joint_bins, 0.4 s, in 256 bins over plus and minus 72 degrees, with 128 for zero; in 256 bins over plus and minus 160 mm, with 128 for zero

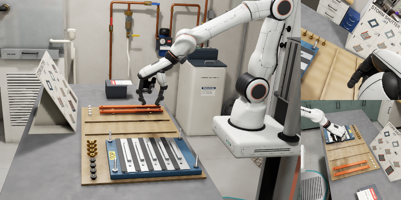R joints -1 -15 133 -23 32 17, 521 5 143, 0 2 -100, 98 -21 -1, 21, tips 22 35 176, 22 93 177, 9 61 104, -14 57 93, -30 56 84. Torso joints 475. Base. Camera 796 1361 645, -19 -92 -34, -98 18 5

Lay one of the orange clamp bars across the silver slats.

130 140 121 86 148 192 41 127 128 128 127 131 129 128 128 128 128 128 129 128 128 129 128 128 128 128
